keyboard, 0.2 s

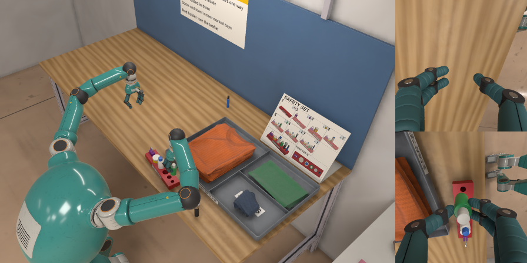R -124 1345 1208, -11 99 12, -85 -3 -53, 20, tips 0 -18 144, 12 19 146, -12 19 146. L -366 1308 1655, -1 100 0, -69 0 -72, 42, tips 0 30 146, 12 -29 147, -12 -29 147. Base. Camera 1488, -1 68 74, 100 1 0

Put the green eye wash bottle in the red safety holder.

R> a20 f14 w28 i1 j1 x15 L> x1
